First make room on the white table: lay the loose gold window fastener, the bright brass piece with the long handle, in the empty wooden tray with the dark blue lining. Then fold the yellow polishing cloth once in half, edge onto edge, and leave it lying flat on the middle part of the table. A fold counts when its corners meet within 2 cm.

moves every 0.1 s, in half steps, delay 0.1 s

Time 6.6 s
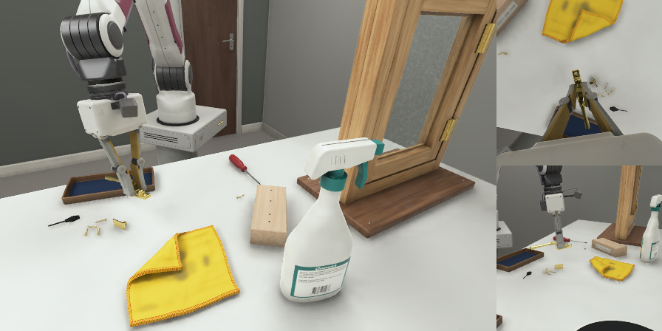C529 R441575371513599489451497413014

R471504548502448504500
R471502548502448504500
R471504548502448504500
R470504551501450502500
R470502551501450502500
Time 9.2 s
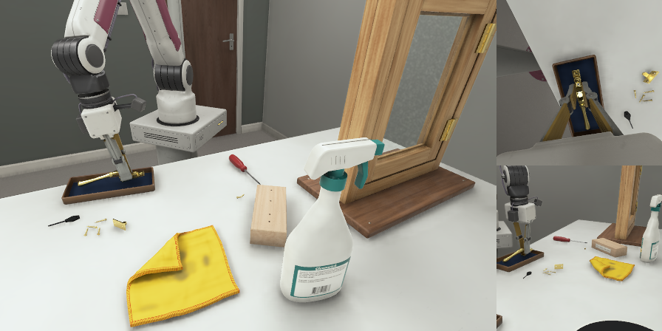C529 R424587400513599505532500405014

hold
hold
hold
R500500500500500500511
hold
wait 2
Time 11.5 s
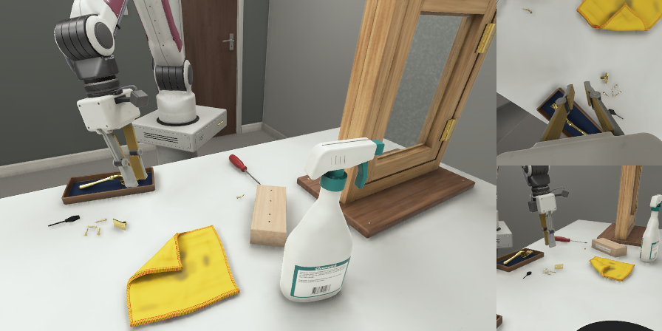C529 R441576377518598491471496404025

R544502440496554493500
R544502440496554493500
R544502440497554495500
R544504440497552495500
R542504441497552495500
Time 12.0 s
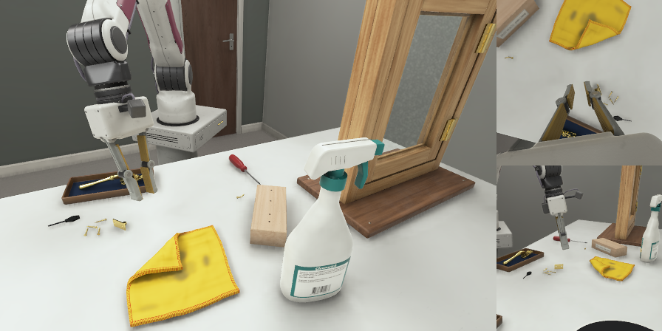C529 R449577365517597483439497421025

R544502440495554494500
R544504437495554494500
R548502435495554494500
R549504433496554493500
R553504428497552495500
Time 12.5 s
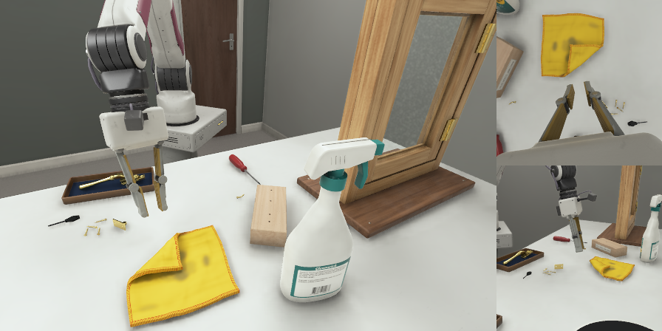C529 R458577353513596475415498447025

R556504425497552495500
R560504420496548496500
R556504425496542496500
R552504434496528497500
R536504452496516497500
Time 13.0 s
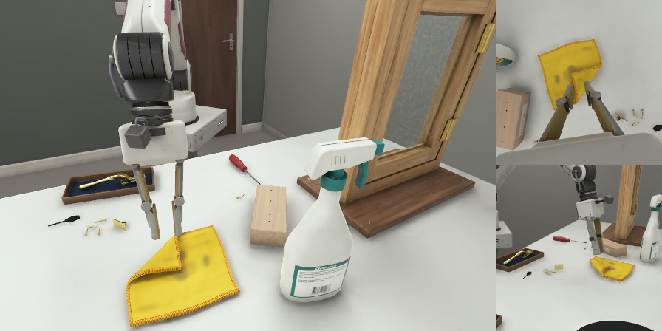C529 R468578338507595471403500475025

R524502472497508499500
hold
hold
hold
hold
R501514497
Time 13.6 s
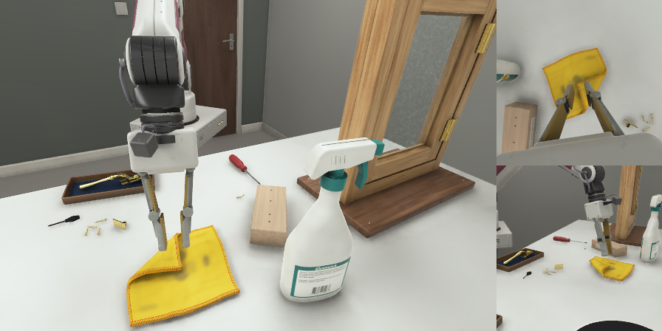C529 R471578335507595470402500478025

R500528496
R501546493
R501550493
R502548495
R502540495
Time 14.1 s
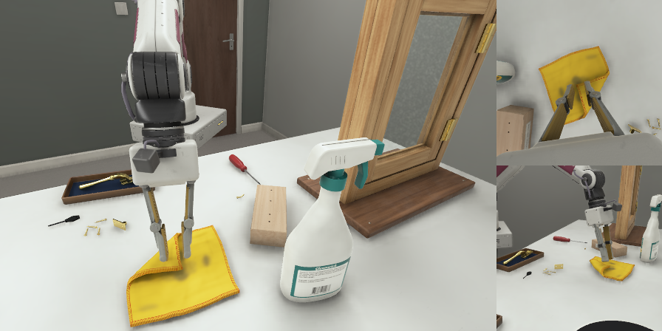C529 R471585334507595470402500478025

hold
R501512497
hold
hold
hold
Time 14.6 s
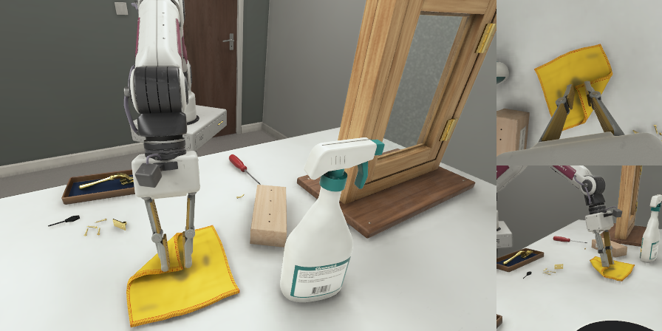C529 R471589333507595470402500478025

R500500500500498500475
hold
hold
hold
hold
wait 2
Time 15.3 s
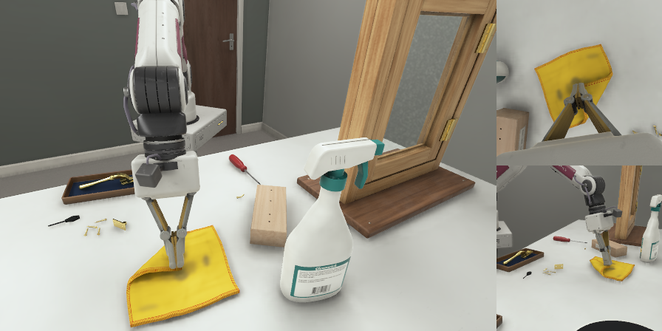C529 R471589333507595470403500477000

R491492505
R479484511
R458478519
R439478526
R423488534
R418502537
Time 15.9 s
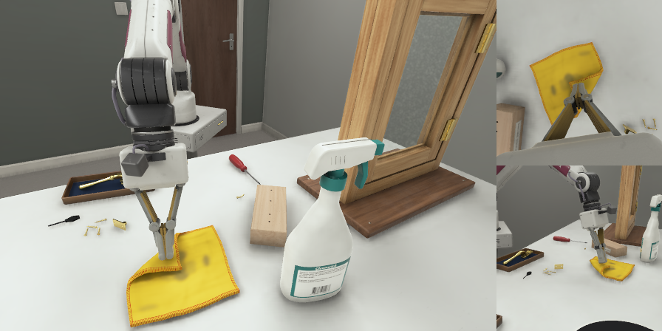C529 R464585337507595469403500477000

R427512533
R443516524
R463512516
hold
hold
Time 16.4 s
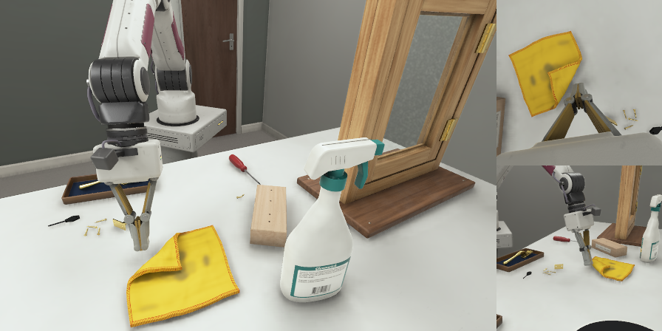C529 R453587342507595470403500477000

hold
hold
R499482498500502500525
R502464495501500502500
R528448484500500504500
R562450471499500507500
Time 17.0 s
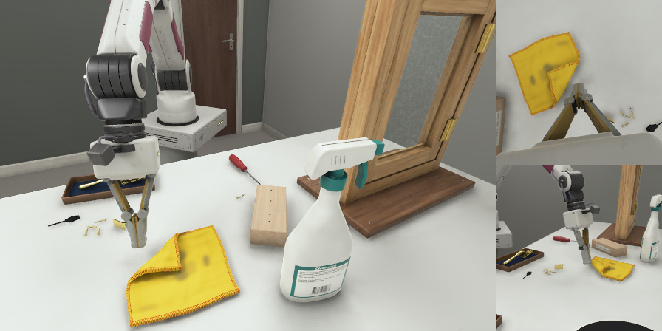C529 R454582341506595470403499477002

R596470458497500508500
R612496452499500507500
R595528461498500505500
R565552474
R532558488
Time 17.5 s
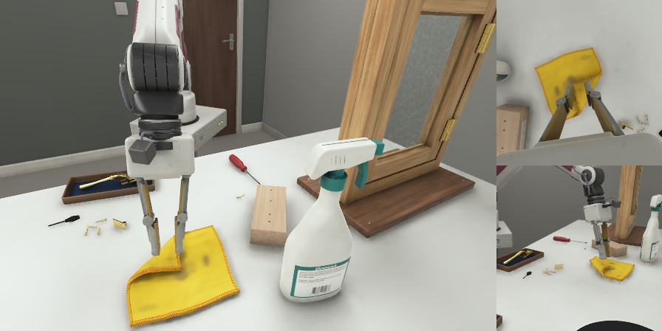C529 R470583334502595469403495477025

R513550495
R504530498
hold
hold
hold
